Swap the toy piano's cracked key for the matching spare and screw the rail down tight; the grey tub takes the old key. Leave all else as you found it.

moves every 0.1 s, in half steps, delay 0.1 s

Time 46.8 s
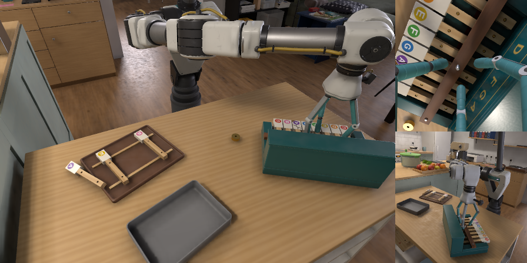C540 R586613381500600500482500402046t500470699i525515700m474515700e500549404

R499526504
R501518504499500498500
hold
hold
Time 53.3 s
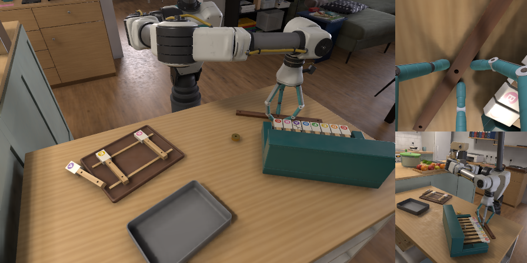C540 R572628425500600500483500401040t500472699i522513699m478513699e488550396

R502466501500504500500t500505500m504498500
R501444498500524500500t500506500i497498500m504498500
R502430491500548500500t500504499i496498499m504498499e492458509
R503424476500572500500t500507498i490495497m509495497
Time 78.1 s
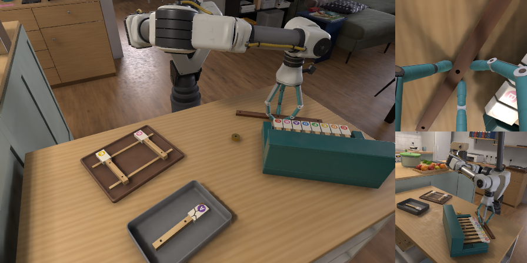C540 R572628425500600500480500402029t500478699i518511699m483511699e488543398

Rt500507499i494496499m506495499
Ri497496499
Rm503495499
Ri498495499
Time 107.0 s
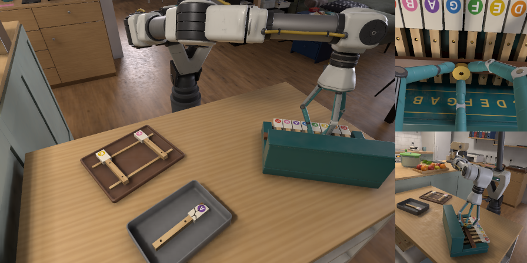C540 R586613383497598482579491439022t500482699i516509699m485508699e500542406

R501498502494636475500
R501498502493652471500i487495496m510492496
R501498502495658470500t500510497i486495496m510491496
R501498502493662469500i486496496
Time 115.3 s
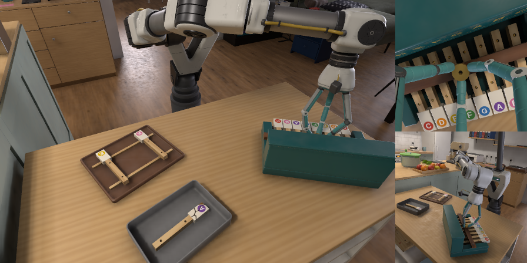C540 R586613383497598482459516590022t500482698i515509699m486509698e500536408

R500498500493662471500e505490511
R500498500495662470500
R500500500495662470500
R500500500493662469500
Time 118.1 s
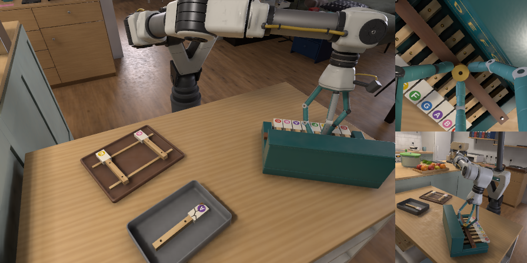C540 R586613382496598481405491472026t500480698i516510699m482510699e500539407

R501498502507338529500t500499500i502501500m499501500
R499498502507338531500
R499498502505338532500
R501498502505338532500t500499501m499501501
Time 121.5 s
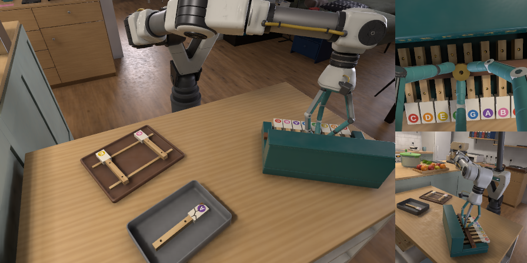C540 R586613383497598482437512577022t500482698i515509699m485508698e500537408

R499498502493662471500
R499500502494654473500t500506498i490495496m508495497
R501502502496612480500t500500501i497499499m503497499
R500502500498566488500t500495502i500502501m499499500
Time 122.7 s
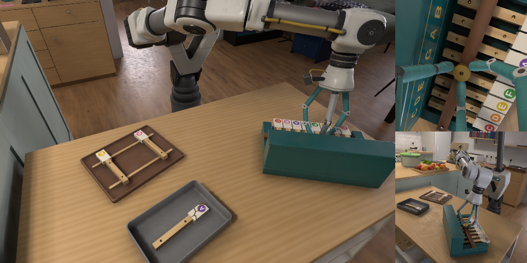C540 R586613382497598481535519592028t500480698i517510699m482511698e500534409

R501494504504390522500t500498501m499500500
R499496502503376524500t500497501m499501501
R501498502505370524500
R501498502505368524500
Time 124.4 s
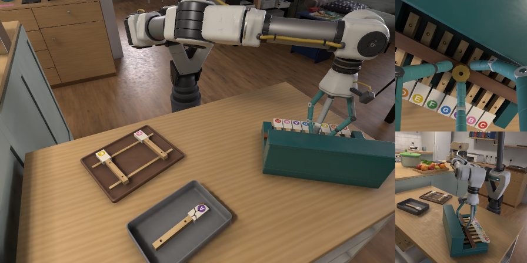C540 R586614382499600493402500521032t500478699i519511699m481511700e499542405

Rm504497500
Rt500504500i497498500m505497500
Rt500499500i497498500m500500499
Ri496498500m500500499
Rt500505499i496497499m507496498
Rt500511497i489493496m515492496
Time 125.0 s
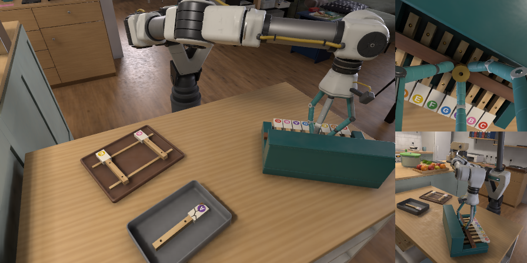C540 R586614382499600493402500521025t500480699i515509700m483510699e499542405

R501498504500504500500
R499498502499522498500t500511497i487493495m515491495
R499498502499542496500i486492494m516491494
R499498502499558496500
R501498502499566496500t500511497i485494495m515490494
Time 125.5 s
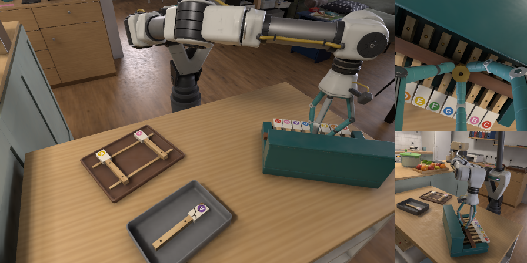C540 R586614382499600493405501530021t500482699i515507699m485509700e499542405

R501498502499570496500i484496495m514489494
R501498502499572496500
R501498504498572494500t500511496i482497494m514486493
R501498504498572494500t500512496i480497494m516484493
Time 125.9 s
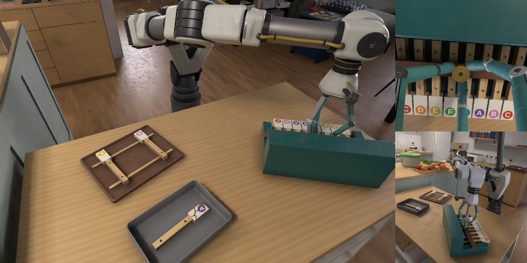C540 R586614382499600493422503563021t500483699i515506699m486511699e499542405

R501498502498570494500t500514495i477496492m518482491
R501498502499568496500i476496492m518481491
R501498502499550496500t500514495i475497492m518480491
Ri476499492m517479491
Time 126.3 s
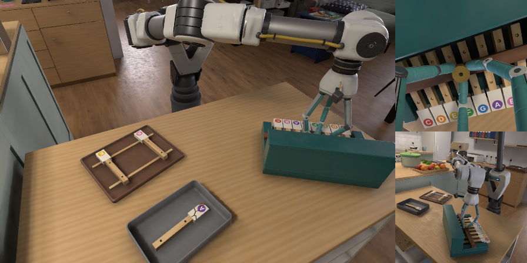C540 R586614382499600493451505587020t500484698i515505699m487512699e499541406

hold
Ri475500492m516478491
hold
Ri474502492m516477491
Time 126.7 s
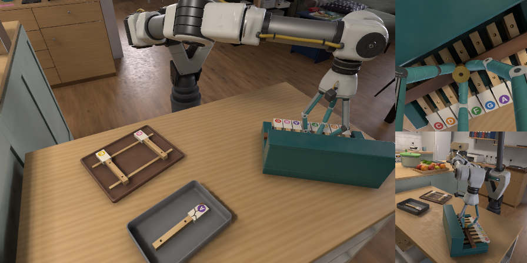C540 R586614382499600493462506592020t500484698i515505699m487512699e499541406

Rt500510497i483496495m512482494
Rt500503499i493500498m504494498
Rt500499500i501500500m500501500
Rt500499500i501501500m499501500
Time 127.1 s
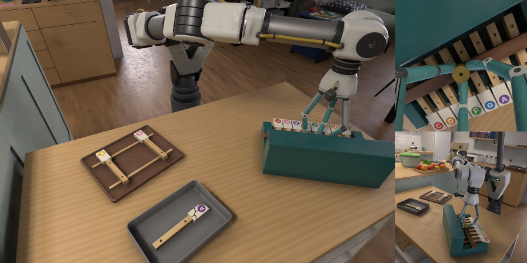C540 R586614382499600493462506592021t500483699i516505699m487512699e499541406

R501498504t500498500i501502500m498500500
Rt500498500i501502500m498500500
Rt500497500i502502500m497501500
Rt500499500i502502500m498501500
Rt500499500i502502500m498500500
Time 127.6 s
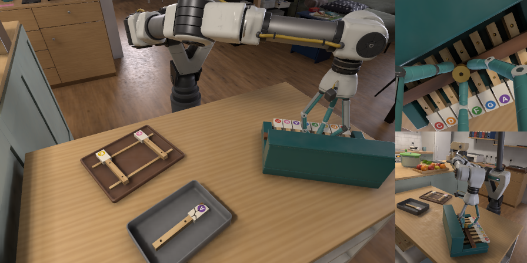C540 R586614382499600493463506593028t500480699i519507699m484514700e499541406

Rt500499500i501503500m498499500
R499496502t500498501m497498500
R499484502t500498501i500502500m498498500
R499468502t500496501i502503501m496500500
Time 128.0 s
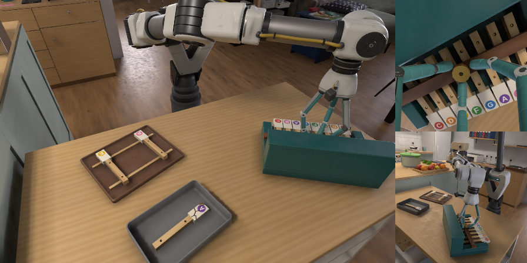C540 R586614382499600493463506593032t500478699i520510699m481513700e499541406

R502444506t500494500i505504500m495502500
R502424512502500501500
R499408532504500501500
R494400558506500500500t500499500
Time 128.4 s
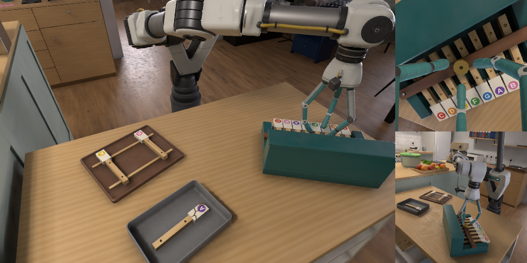C540 R586605383499600494463506593044t500472700i525514699m476514700e499538407

R491406588506500498500
R489414610506500498500
R488430614506500500500e482450518
R490444605506500500500
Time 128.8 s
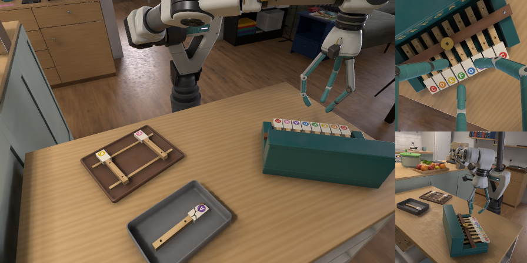C540 R585591396500600497463503593044t500471700i525514699m476515700e497530410

R494460583506500500500
R495472562
R497484538
hold
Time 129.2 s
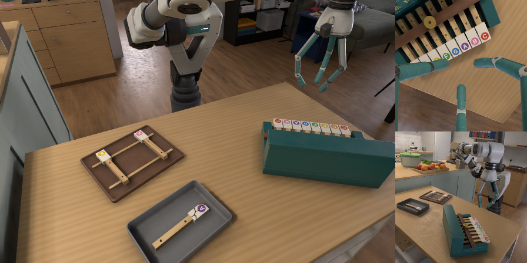C540 R584585409500600499463501593045t500471700i525514699m476515700e495523412

hold
hold
hold
hold
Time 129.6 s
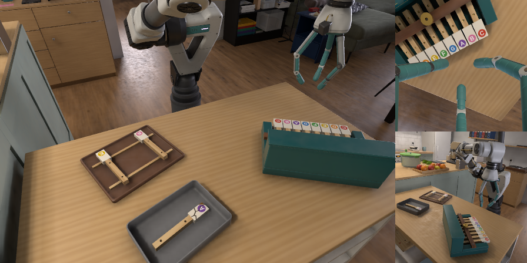C540 R584584411500600500463500593045t500471700i525514699m476515700e495523412

hold
hold
hold
hold
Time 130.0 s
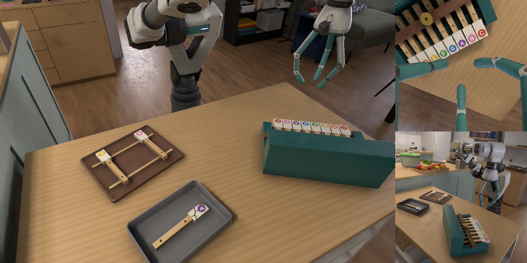C540 R584584411500600500463500593045t500471700i525514699m476515700e495523412

hold
hold
hold
hold
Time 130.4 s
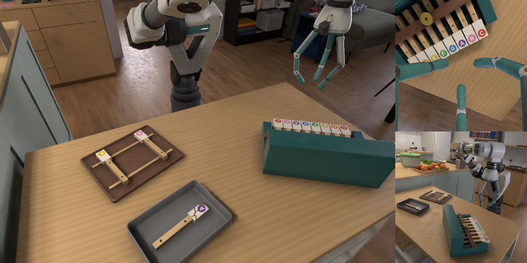C540 R584584411500600500463500593045t500471700i525514699m476515700e495523412

done
